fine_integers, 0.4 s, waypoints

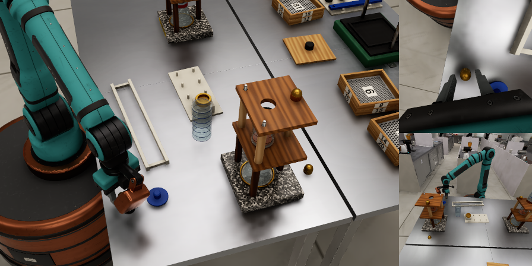R 80 -498 27, 0 0 -100, 99 17 0, 44. Base. Camera -143 -1150 1008, 39 54 -75, 81 -59 0
8041,-49763,2746,-20215,-24005,-45,4446,0,0,0

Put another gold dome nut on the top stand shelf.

8031,-49791,1679,-20223,-24008,-38,4446,-1,-10,1
